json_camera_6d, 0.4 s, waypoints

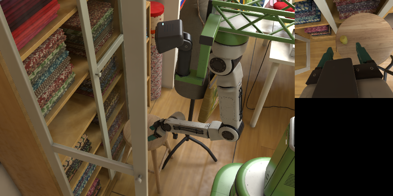R 18 210 1741, -63 41 66, 26 -68 68, 75. Camera 1929, -1 -71 -71
{"arm": {"position": [0.018, 0.210, 1.741], "rotation": [-0.729, -0.603, -0.323, 0.265, -0.684, 0.680], "gripper": 0.075}}

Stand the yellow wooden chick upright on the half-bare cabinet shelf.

{"arm": {"position": [-0.039, 0.252, 1.812], "rotation": [-0.735, -0.582, -0.347, 0.224, -0.692, 0.686], "gripper": 0.075}}
